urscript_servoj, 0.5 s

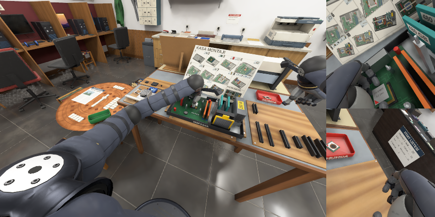R joints 98 24 -95 42 -119 84 -106, 747 -342 921, 0 1 -100, 56 -83 0, 25, tips 17 19 106, 16 75 108, 6 44 74, -10 40 66, -21 39 60. L joints 63 18 -52 85 31 -89 46, 658 82 834, 0 0 -100, -100 -2 0, 20, tips 17 -22 107, 17 -69 108, 7 -44 64, -10 -42 57, -22 -41 53. Torso joints 545. Base. Camera 125 36 1263, 66 32 -68, 44 -90 0
servoj([1.7164, 0.4226, -1.6539, 0.7378, -2.0789, 1.4678, -1.8474]) # right
rq_move(189) # right
set_thumb([0.017, 0.019, 0.106]) # right
set_index([0.016, 0.075, 0.108]) # right
set_middle([0.006, 0.044, 0.074]) # right
set_ring([-0.010, 0.040, 0.066]) # right
set_little([-0.021, 0.039, 0.060]) # right
servoj([1.1053, 0.3068, -0.9042, 1.4755, 0.5334, -1.5594, 0.8106]) # left
rq_move(202) # left
set_thumb([0.017, -0.022, 0.107]) # left
set_index([0.017, -0.069, 0.108]) # left
set_middle([0.007, -0.044, 0.064]) # left
set_ring([-0.010, -0.042, 0.057]) # left
set_little([-0.022, -0.041, 0.053]) # left
set_torso([0.545])
set_base([0.000, 0.000, 0.0000])

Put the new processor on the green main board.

rq_move(188) # right
set_ring([-0.010, 0.041, 0.065]) # right
servoj([1.0880, 0.3129, -0.9076, 1.4819, 0.5322, -1.5394, 0.8018]) # left
rq_move(243) # left
set_thumb([0.017, -0.024, 0.106]) # left
set_index([0.018, -0.064, 0.106]) # left
set_ring([-0.011, -0.043, 0.057]) # left
set_little([-0.021, -0.041, 0.053]) # left
set_base([0.000, 0.000, 0.0004])
